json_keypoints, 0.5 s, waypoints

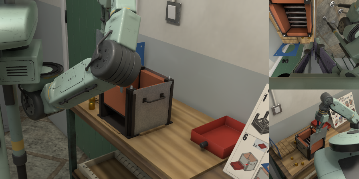R 440 87 374, -12 26 -96, -91 -42 1, 1. Base. Camera 307 -939 600, 20 90 -39, 98 -21 4
{"arm": {"points": [455.1, 56.3, 488.7, 449.9, 91.4, 373.5, 430.8, 82.5, 373.6]}, "base": [0.0, 0.0, 0.000]}

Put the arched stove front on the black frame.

{"arm": {"points": [472.6, 66.4, 481.3, 467.6, 99.9, 365.8, 449.5, 91.5, 365.9]}, "base": [0.0, 0.1, 0.000]}
